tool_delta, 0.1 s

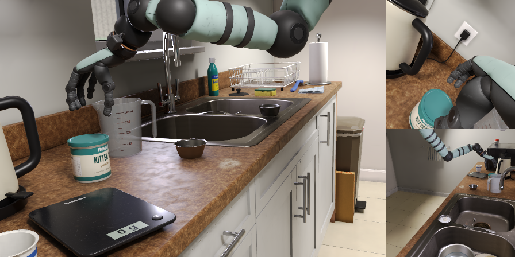R -228 126 853, -15 99 5, -92 -16 36, 67, tips 15 6 124, 24 88 126, 5 88 125, -14 88 122, -36 87 109. Base. Camera 429, -1 21 98, 100 6 0

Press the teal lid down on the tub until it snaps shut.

R502475479486500500520t500488500i501511500m500511500r499511500l498508497 B500500500
